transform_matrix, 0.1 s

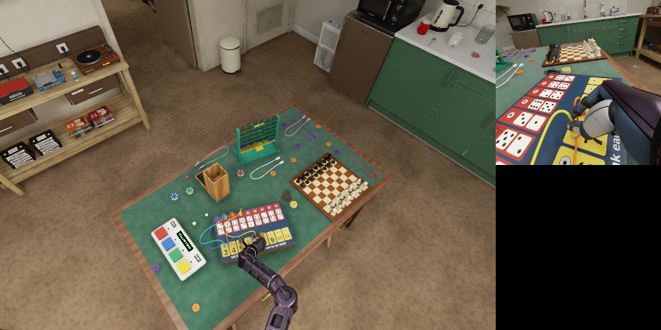R 484 -611 79, 63 -35 -70, -48 -88 0, 0, tips 13 31 104, 18 43 106, 5 37 54, -8 34 49, -17 33 44. Base. Camera 119 -195 1472, 42 -41 -81, -69 -72 0
matrix: 0.608 -0.484 0.629 0.484 -0.338 -0.875 -0.346 -0.611 0.718 -0.002 -0.696 0.079; gripper: 0.000; thumb: 0.013 0.031 0.104; index: 0.018 0.043 0.106; middle: 0.005 0.037 0.054; ring: -0.008 0.034 0.049; little: -0.017 0.033 0.044
base: 0.000 0.000 0.000

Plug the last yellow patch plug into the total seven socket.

matrix: 0.608 -0.483 0.630 0.485 -0.337 -0.875 -0.347 -0.612 0.719 -0.001 -0.695 0.079; thumb: 0.014 0.048 0.098; index: 0.017 0.026 0.097; middle: 0.005 0.038 0.053; ring: -0.009 0.035 0.048; little: -0.017 0.034 0.044
